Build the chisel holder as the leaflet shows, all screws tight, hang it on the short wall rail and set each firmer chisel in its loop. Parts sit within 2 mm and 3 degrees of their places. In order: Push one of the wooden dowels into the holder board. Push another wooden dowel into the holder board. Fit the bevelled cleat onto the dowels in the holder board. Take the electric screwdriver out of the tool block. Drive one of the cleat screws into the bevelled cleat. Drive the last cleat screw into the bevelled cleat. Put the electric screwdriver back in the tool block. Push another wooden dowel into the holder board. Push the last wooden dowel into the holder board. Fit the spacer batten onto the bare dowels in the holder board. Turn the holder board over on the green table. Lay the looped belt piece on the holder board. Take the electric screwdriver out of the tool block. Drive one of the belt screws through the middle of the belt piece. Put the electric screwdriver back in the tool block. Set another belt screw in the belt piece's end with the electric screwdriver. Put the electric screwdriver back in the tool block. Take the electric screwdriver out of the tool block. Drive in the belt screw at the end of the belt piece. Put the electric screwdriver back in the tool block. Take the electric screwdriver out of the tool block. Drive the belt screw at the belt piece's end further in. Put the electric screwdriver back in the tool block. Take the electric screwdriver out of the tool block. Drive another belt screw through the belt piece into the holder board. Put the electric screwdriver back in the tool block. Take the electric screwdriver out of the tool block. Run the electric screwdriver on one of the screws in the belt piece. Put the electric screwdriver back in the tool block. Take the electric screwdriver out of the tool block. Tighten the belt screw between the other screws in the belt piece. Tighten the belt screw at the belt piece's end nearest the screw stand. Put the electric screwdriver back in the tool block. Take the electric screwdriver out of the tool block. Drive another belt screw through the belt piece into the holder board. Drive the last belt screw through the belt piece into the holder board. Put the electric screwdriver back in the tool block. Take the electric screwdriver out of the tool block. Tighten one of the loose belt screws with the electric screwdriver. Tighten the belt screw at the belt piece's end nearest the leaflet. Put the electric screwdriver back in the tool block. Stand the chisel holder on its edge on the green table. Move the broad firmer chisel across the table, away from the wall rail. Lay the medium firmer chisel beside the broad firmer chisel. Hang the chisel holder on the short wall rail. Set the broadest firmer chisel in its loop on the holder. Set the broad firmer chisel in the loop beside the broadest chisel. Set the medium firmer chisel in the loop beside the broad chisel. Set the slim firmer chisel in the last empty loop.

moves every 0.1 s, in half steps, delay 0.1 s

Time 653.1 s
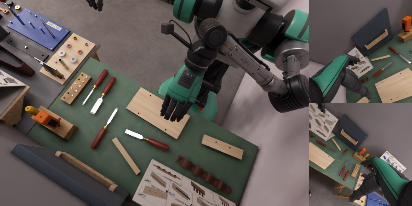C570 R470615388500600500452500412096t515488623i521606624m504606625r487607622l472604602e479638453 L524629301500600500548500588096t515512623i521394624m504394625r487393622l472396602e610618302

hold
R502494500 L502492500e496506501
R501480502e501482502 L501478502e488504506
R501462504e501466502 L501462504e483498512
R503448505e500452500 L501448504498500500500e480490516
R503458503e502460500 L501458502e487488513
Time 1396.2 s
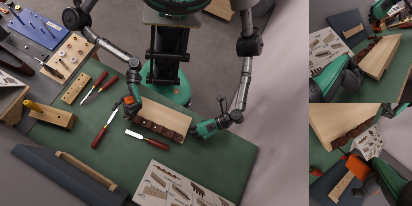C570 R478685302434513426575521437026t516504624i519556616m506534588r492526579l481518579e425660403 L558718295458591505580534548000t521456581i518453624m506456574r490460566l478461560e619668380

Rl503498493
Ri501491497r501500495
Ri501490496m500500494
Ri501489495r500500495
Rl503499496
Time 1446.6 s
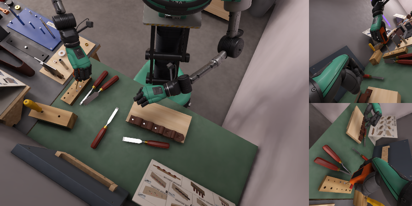C570 R429682351460590484568517429036t515521624i521572625m504571625r487568622l472567609e413582438 L493689321438577482574564521000t521456581i518452624m506456574r490460566l478461560e603679388

R499510498
hold
hold
hold
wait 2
R502498500
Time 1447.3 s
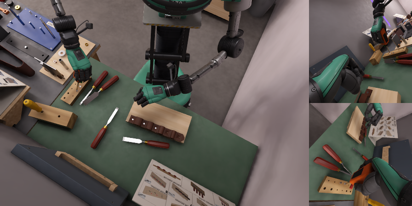C570 R429684350462591483569516429036t515521624i521572625m504571625r487568622l472567609e412583437 L493689321438577482574564521000t521456581i518452624m506456574r490460566l478461560e603679388

R504498501
hold
hold
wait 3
R500500502
R498504501
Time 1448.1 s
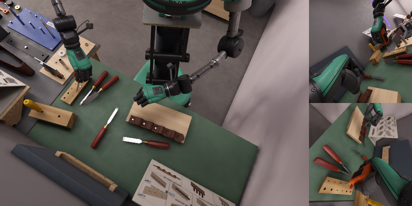C570 R429684350462591483569516429036t515521624i521572625m504571625r487568622l472567609e412584437 L493689321438577482574564521000t521456581i518452624m506456574r490460566l478461560e603679388

R498504501
R498504500
R498504500
R496504499
hold
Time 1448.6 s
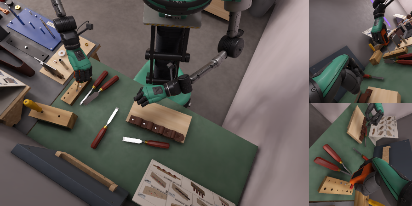C570 R429685350461591483569516429036t515521624i521571625m504571625r487568622l472567609e412584437 L493689322438577482574564521000t521456581i518452624m506456574r490460566l478461560e603679388

R496504499
hold
hold
R496504499
hold
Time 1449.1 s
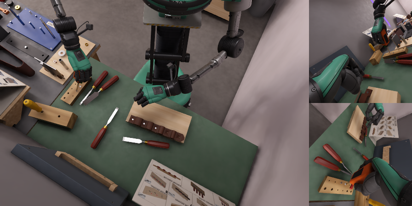C570 R429685350461591483569516429036t515520624i521571625m504571625r487568622l472567609e412585437 L493689321438577482574564521000t521456581i518452624m506456574r490460566l478461560e603679388

hold
R500496500
R503490503
R505486503
R505482503500500498500
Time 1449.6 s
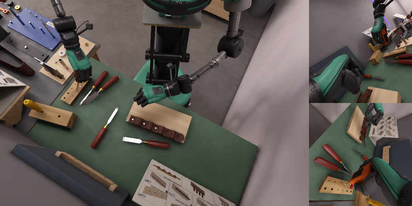C570 R429684350462591483569516429036t515520624i521571625m504571625r487568622l472567609e412584437 L493689321438577482574564521000t521456581i518452624m506456574r490460566l478461560e603679388

R494482499504500493500
R479480491507502487500
R472480487508502481500
R469478485510500476500
R463476483511500472500
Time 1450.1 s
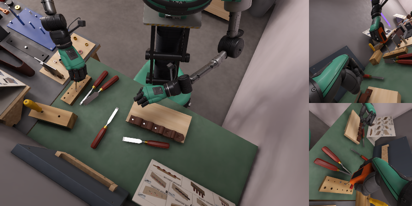C570 R426680349471595488570512429036t515520624i521571625m504571625r487568622l472567609e412584439 L493689321438577482574564521000t521456581i518452624m506456574r490460566l478461560e603679388

R461472481513500472500
R459472480513500472500
R459472480513500472500
R461474483513500472500
R474482490508500481500
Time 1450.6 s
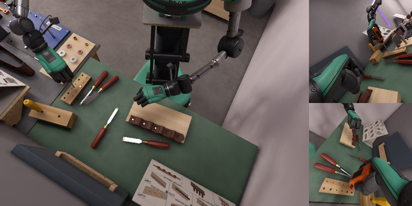C570 R416674345497600499572501431036t514520624i521571625m504571625r487568622l472567609e407598439 L493689321438577482574564521000t521456581i518452624m506456574r490460566l478461560e603679388

hold
R500496500
hold
hold
hold
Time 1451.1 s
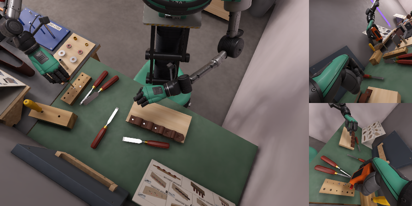C570 R414673344503600501572499430036t514520624i521571625m504571625r487568622l472567609e406601436 L493689321438577482574564521000t521456581i518452624m506456574r490460566l478461560e603679388

hold
R523488491 L543504483500504498500
R550478479 L586510466501508496500
R580480465t502538486r502492498 L610512458501510494500
R594488456 L610512460501512494500
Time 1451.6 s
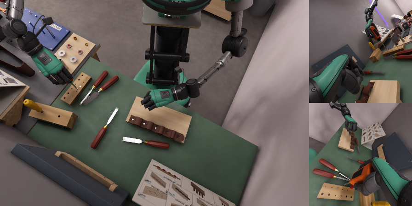C570 R420670341503600501572499430036t514520624i521571625m504571625r487568622l472567609e406602435 L503691317439578484576563518000t521456581i518452624m506456574r490460566l478461560e608677387

R601496454 L607510461502512492500
R601496456 L606510461502510492500
R600496457 L604510460502510492500
R601496456 L606514461502510492500
R601494454 L606514461502510492500
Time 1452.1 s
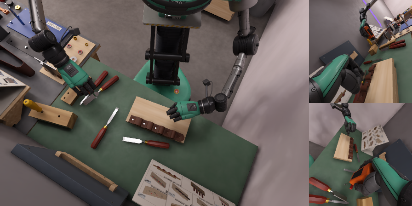C570 R446670329503600502572500430036t515520624i521571625m504571625r487568622l472567609e404613425 L531694307443582491581558511000t521456581i518452624m506456574r490460566l478461560e617672385

R601494456 L606516461502512492500
R601494456 L606514459502512492500
R600496457 L606514461502510492500
R601494456 L604512460502510492500
R601494456 L597512463502510492500
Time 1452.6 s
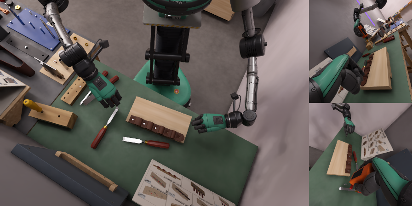C570 R472669317503600502572500430036t514520624i521571625m504571625r487568622l472567609e410634405 L559698297448585497585552504000t521456581i518452624m506456574r490460566l478461560e620665378

R601494456 L561506475
R601496456498500500500e557522423 L523504491
R600494457
R600494459
R600494459 L500498502
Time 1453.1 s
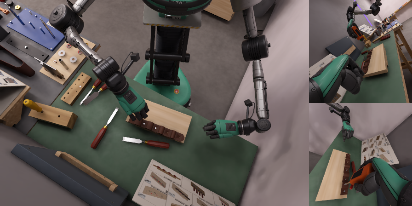C570 R498669305503600502572499430036t514520624i521571625m504571625r487568622l472567609e425642384 L570699292450586499586550502000t521456581i518452624m506456574r490460566l478461560e619659371

R600496457
R601496456
R596498457t503538486m499485495
R578508465
R555518476
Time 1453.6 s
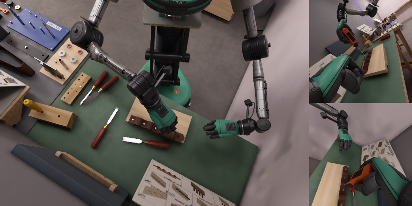C570 R524668293503600502572500430036t515520624i521571625m503570625r487568622l472567609e446643367 L570699292450587499587550502000t521456581i518452624m506456574r490460566l478461560e619659371

R527514488
hold
hold
R498500501
hold
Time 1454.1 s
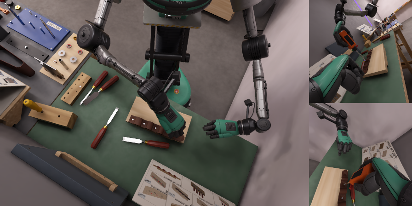C570 R529671291503600501572499430036t515520624i520571625m503570625r487567622l472567609e453643364 L570699292450587499587550502000t521456581i518452624m506456574r490460566l478461560e619659371

hold
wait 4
L500498502
hold
hold
R500508500498500500500t501538486i500475491m501487495
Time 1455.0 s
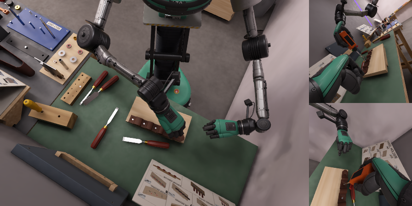C570 R529671291503600501572499430036t515520624i520571625m503570625r487567622l472567609e452644364 L570699292450587499587550502000t521456581i518452624m506456574r490460566l478461560e619659371

R502520499
R502516499498500500500
hold
hold
R500498502
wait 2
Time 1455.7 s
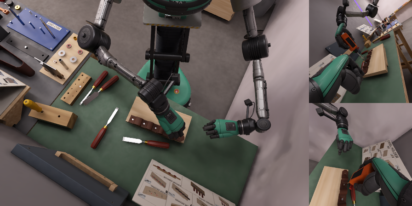C570 R530674290503600500572498430036t515520624i521571625m503570625r488567622l472567609e453645365 L570699292450587499587550502000t521456581i518452624m506456574r490460566l478461560e619659371

hold
R500502502
R500506502
R500508502
R498508500
hold
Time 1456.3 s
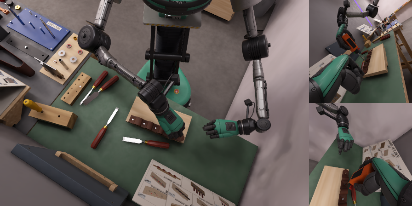C570 R530676290503600500572498430036t515520624i521571625m503570625r488567622l472567609e452646365 L570699292450587499587550502000t521456581i518452624m506456574r490460566l478461560e619659371

hold
hold
hold
hold
R501498502
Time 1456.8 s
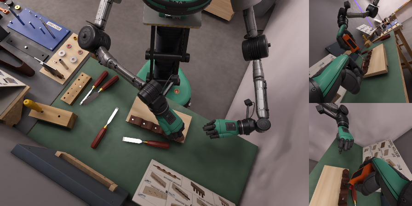C570 R529677290503600500572498430036t515520624i521571625m503570625r488567622l472567609e452646365 L570699292450587499587550502000t521456581i518452624m506456574r490460566l478461560e619659371

R501500502
R500504502
R500504502
hold
R500504502
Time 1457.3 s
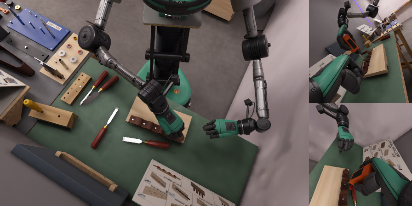C570 R530677290503600500572497430036t515520624i521571625m503570625r488567622l472567609e452646366 L570699293450587499587550502000t521456581i518452624m506456574r490460566l478461560e619659371

R500504502502500500500
hold
hold
R500508502
R499512504
R499516504
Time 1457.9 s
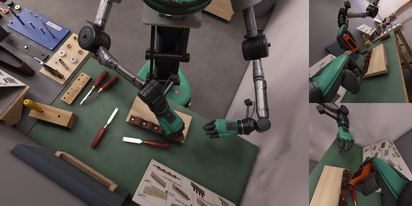C570 R530677291503600500572497431036t514520624i522570625m503570625r488567622l472567609e452646366 L570699293450587499587550502000t521456581i518452624m506456574r490460566l478461560e619659371

R497520503504500501500
R497522503
R497524503
hold
R496526501
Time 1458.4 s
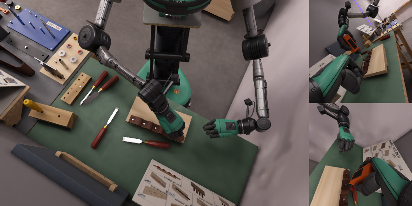C570 R530677291504600500572497431036t513520624i522570625m503571625r488568622l472567609e452647366 L570699293450587499587550502000t521456581i518452624m506456574r490460566l478461560e619659371

hold
R498526501t506541485i499478493m501488496r500494498
R498526501
R496526501
R496526501
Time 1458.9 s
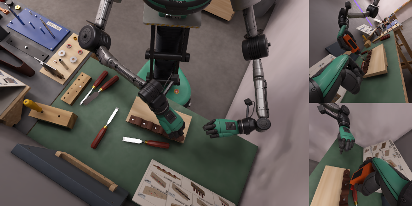C570 R530678291504600500572497431036t513520624i522570625m504571625r487568621l472567609e452647366 L570699293450587499587550502000t521456581i518452624m506456574r490460566l478461560e619659371

hold
hold
R496524499
R496520499
R497516497501502502500
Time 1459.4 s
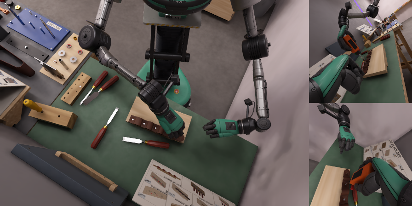C570 R530678291504600500572497431036t513520624i522570625m504571625r487568621l472567609e452647366 L570699293450587499587550502000t521456581i518452624m506456574r490460566l478461560e619659371

R497510497
R497508497
R497506497
hold
hold
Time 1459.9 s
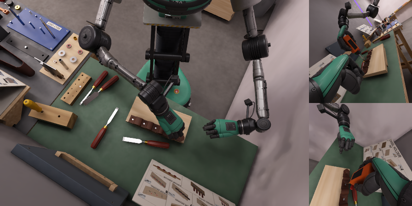C570 R530678291503600500572498431036t514520624i522571625m504571625r487568621l472567609e453647366 L570699293450587499587550502000t521456581i518452624m506456574r490460566l478461560e619659371

R498502500
R498496500
R499490498
R499486498e495490497
Re495490497
L500498502
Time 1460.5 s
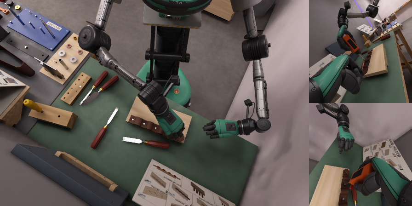C570 R530677290503600501572498431036t515520624i522571625m504571625r487568621l472567609e453646365 L570699292450587499587550502000t521456581i518452624m506456574r490460566l478461560e619659371

hold
Rt503540485i498476492r501495499
hold
R500496502498500500500
hold
hold
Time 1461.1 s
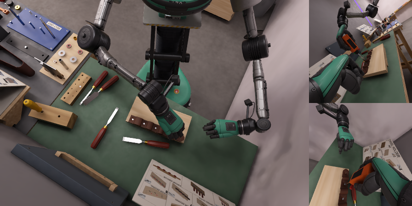C570 R530677290503600500572498431036t515520624i521571625m504571625r487568622l472567609e452645365 L570699292450587499587550502000t521456581i518452624m506456574r490460566l478461560e619659371

R484474509501500502500 L462494522500498502500e511514523
R464456521 L423488542499496504500e519530543
R437462535503500505500t502540485r501494498 L403486556499496504500
R415490546504500509500 L403486558499496504500
R404500550506500510500 L403484556499496504500
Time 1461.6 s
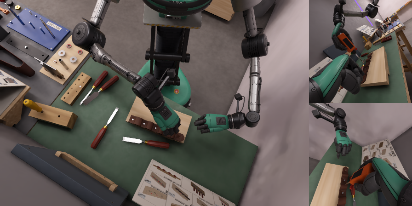C570 R523671294501600501572500430036t515520624i521571625m504571625r487568622l472567609e446644367 L558697299449586498586551503000t521456581i518452624m506456574r490460566l478461560e622664378

R402506549506500510500 L406486552499494504500
R404506550506500510500 L408486551499494504500
R404506550506500510500 L408486553499494504500
R404502552506500510500 L405486554499496506500
R404502552508500510500t501540485 L405486554499496506500e485516513
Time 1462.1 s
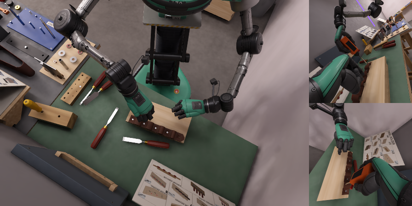C570 R498672307493600505571509430036t514520624i521571625m504571625r487568621l472567609e428643381 L533694313447585495584553507000t521456581i518452624m506456574r490460566l478461560e620671386

R404504550508500510500 L404486550499494504500
R405504548506500510500 L405486546499492506500
R404504550506500510500 L402486543500490508500
R404504552506500510500 L404488533498488508500
R402504551506500510500 L412490498497482512500
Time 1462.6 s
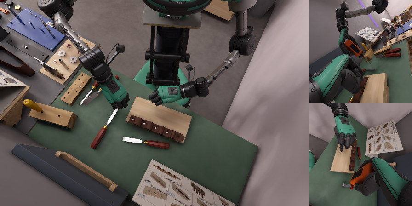C570 R473674320485598510570518431036t513520624i521571625m504571625r487569622l472567609e414636398 L508690325443582491581557512000t521456581i518452624m506456574r490460566l478461560e614675388

R402504549506500510500 L430494465496478516500
R405504548508500510500 L459498466497484512500
R407502548506500510500
R406502550506500510500
R411504549506500510500
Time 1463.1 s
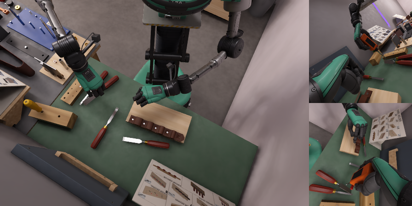C570 R447675333477596514568527432036t513520624i521571625m504571625r487569622l472567609e405622417 L492689321438577483574564521000t521456581i518452624m506456574r490460566l478461560e603679387

R427516539
R447526527503500505500
R472520514
R491506504
hold
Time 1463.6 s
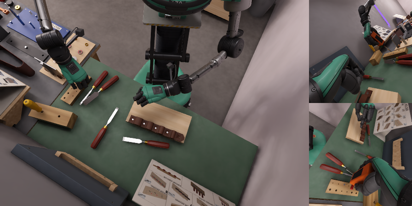C570 R430680343472594517567533433036t513520624i521571625m504571625r487569622l472567609e405611428 L492689322438576482574564521000t521456581i518452624m506456574r490460566l478461560e603679387

hold
hold
hold
R503508507498498501500
R505518513
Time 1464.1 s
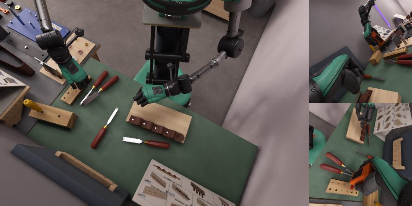C570 R430680343471594517567533433036t513520624i521571625m504571625r487569622l472567609e405611428 L492689322438576482574564521000t521456581i518452624m506456574r490460566l478461560e603679387

hold
R503502505498500500500
hold
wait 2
R498498500
R499498498
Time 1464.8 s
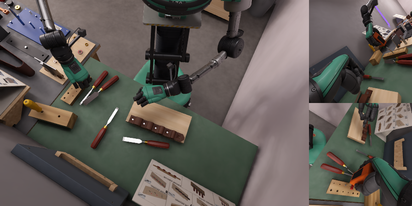C570 R431683344471594516567532433036t513520624i521571625m504571625r487569622l472567609e405609429 L492689321438576482574564521000t521456581i518452624m506456574r490460566l478461560e603679387

R500500500
R500502500
R498502501
R498504501
hold
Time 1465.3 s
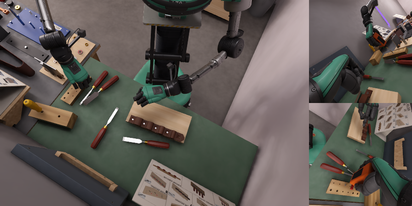C570 R430683344471594516567532433036t513520624i521571625m504571625r487569622l472567609e405609429 L492689322438576482574564520000t521456581i518452624m506456574r490460566l478461560e603679387

hold
hold
hold
hold
R500496500
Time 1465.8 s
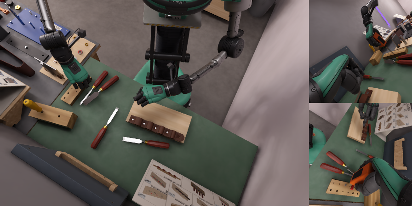C570 R430683344471594516567532433036t512521624i521571625m504571625r487569622l472567609e405609429 L493689322438576482574565521000t521456581i518452624m506456574r490460566l478461560e603679387

R504490499
R507482497
R504480501499500498500
R486476509495500487500
R465472517491500475500e507462543
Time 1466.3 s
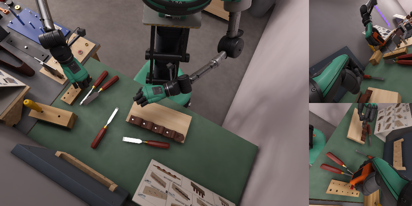C570 R431681344472595515567531433036t512521624i521571625m504571625r487569622l472567609e405609429 L492689321438576482574564520000t521456581i518452624m506456574r490460566l478461560e603679387

R450468521487502468500e510466547
R448468523487502468500e510472545
R449470523487502468500
R455472518486502470500
R473482510492500480500
